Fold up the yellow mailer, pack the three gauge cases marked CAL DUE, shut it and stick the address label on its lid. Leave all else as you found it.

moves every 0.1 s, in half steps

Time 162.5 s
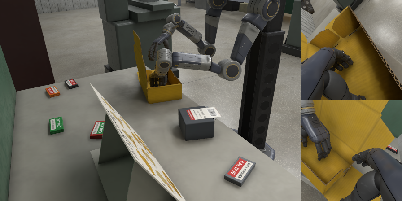C528 R506616599503595470415486449096t516487623i521606624m504607625r487607622l472604603e578623649 L503644550498600500525501403074t515498625i520409625m504409625r487409621l473408608e579611526

R479512497501514494500
R466520494503524490500 Li501500500m500498502
R457528494504530489500 Lt499497500i501501500m500500501
R453534494504532489500 Lt500493500i500503500m500502500
R454542492504530489500 Lt500489500i500505500m500503500
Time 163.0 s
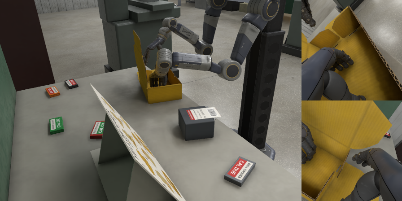C528 R496623598505596472404496471096t515487623i521606624m504607625r487607622l472604602e574622648 L503644550498600500525501403073t515498624i521410625m504410625r487409621l473408608e579611526

R465554489502526489500 Lt500491500m500502500
R483572481497514494500 Lt500492500i500503500
R501576466492504498500 Lt500494500m500501500
R512554443491500499500 Lt500495501i500502501
R515528426 Lt499496501m500501501
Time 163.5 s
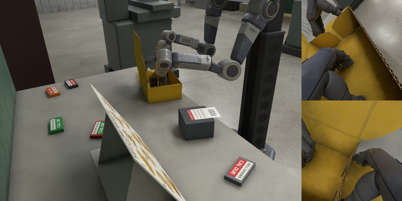C528 R494639589507594467402500480096t514487623i520606624m504607625r487607622l472604602e577623647 L503644550498600501525501403074t516498624i521409625m504409625r487409621l473408608e579611526

R516514421498500499500 Lt499497501i500501500
R515510430
R510506455t503500500
R504502477t503499500i501501500 Lt499497500
R502500489
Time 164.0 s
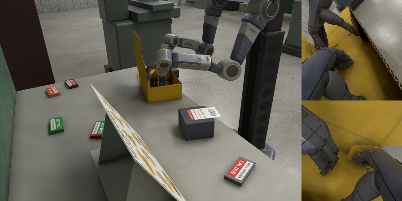C528 R497641576507594467402500480096t515489623i521605624m504606625r487607622l472604602e575623645 L503644550498600500525501403074t516498624i521410625m504410625r487409621l473408608e579611526

Ri501501500 Lt499498500
Lm500500501
Ri500501500
hold
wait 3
Rt500498499
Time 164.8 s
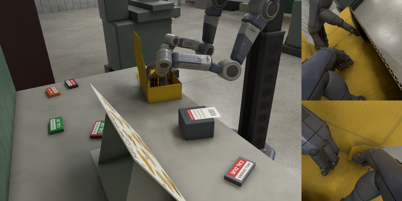C528 R497641576507594467402500479096t516488623i521604625m504606625r487607622l472604602e575623645 L503644550498600501525501403074t516498624i521410625m504410625r487409621l473408608e579611526

hold
hold
hold
hold
Rt499499500
hold
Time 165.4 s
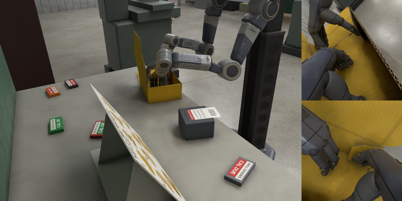C528 R497641576507594467402500480096t515487623i521604625m504606625r487607622l472604602e575623645 L503644550498600501525501403074t516498624i521410625m504410625r487409621l473408608e579611526

Rm500501500
hold
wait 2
Rt500500499m501502500
hold
hold
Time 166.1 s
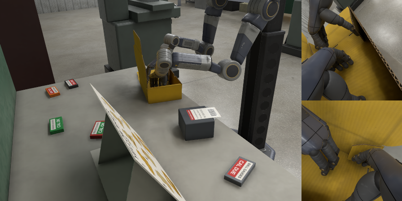C528 R497641576507594467402500480096t515488622i521604625m504607626r487607622l472604602e575623645 L503644550498600501525501403074t516498624i521410625m504410625r487409621l473408608e579611526

hold
Rt501501500
Rt501502501
Rt501503501
Rt501503501m499500500
R497500505t501503501
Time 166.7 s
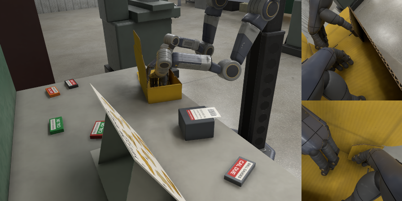C528 R497641576507594467402500480096t515492623i521604625m504607626r487607622l472604602e575623645 L503644550498600501525501403074t516498624i521410625m504410625r487409621l473408608e579611526

R493500524
R489500547t500499500
R487498574501498503500m500500499
R495494589499492506500t500500499i500501500m501498500r500498500l500499501
R516486588499482513500t499498500
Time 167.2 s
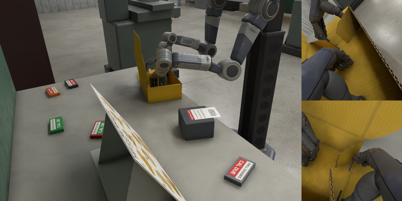C528 R495640591506594466403498477096t516493624i521604625m504606625r487606622l472604602e581624648 L503644550498600501525501403074t516498624i521410625m504410625r487409621l473408608e579611526

R535482580501474519500i500499500m500497500r500497500l500498501
R542482571500472521500
R545484563499472522500t500501501i500498501m500497500r500498500
R546492557499474522500
R544504551496476523500i500498500r500499500l500499501
